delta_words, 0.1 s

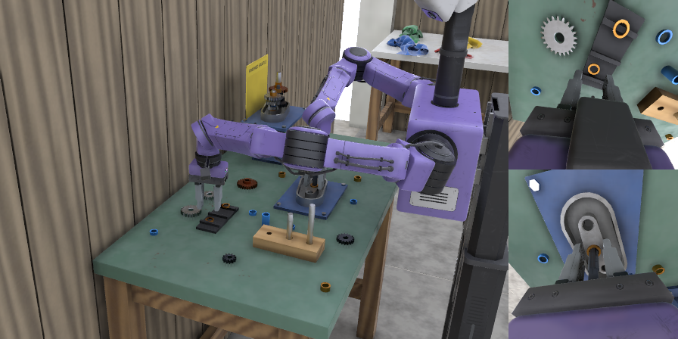R 193 754 1555, 0 100 0, -92 0 39, 33. L -107 748 1396, 0 100 0, 98 0 -20, 37. Base. Camera 807, 1 42 91, 100 -2 0

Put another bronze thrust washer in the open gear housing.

R right 1 tipaway 0 L right 1 down 2
